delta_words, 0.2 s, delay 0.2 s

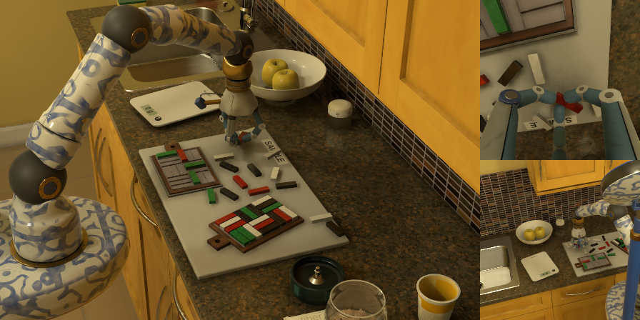R -9 1021 1659, 0 100 0, 37 0 93, 15, tips 0 -15 132, 14 7 132, -14 7 133. Base. Camera 1056, 0 54 84, 100 1 0

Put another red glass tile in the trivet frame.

R left 55 up 13 near 46 ccw 15 close 3t500500500i498500499m502500499 B500500500
